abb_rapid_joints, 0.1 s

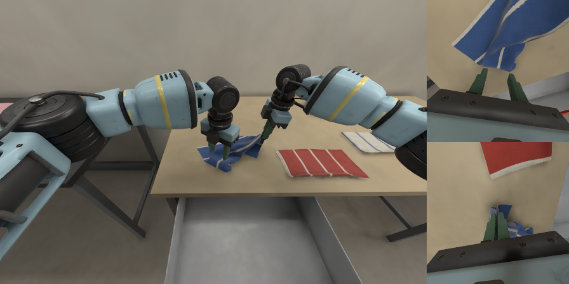R joints 119 32 -84 73 -87 91 131, 620 -198 939, 1 12 -99, -100 -1 -1, 3. L joints 124 6 -93 75 95 -89 33, 540 -19 927, 0 0 -100, -59 -81 0, 44. Torso joints 381. Base. Head 0 43. Camera 206 0 1288, 73 0 -68, 0 -100 0
T_ROB_R: MoveAbsJ [119.1,31.6,-84.1,72.6,-86.5,90.9,130.8], vmax, fine, tool0;
T_ROB_R: g_MoveTo 3.0;
T_ROB_L: MoveAbsJ [123.9,6.0,-93.2,75.3,95.2,-88.8,33.1], vmax, fine, tool0;
T_ROB_L: g_MoveTo 44.4;
Set_torso [380.8];
Set_base [0.0,0.0,0.0];
Set_head [0.0,43.1];

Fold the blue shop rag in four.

T_ROB_R: g_MoveTo 5.3;
T_ROB_L: MoveAbsJ [123.1,6.0,-93.5,75.4,94.5,-88.1,33.8], vmax, fine, tool0;
Set_head [0.0,43.2];
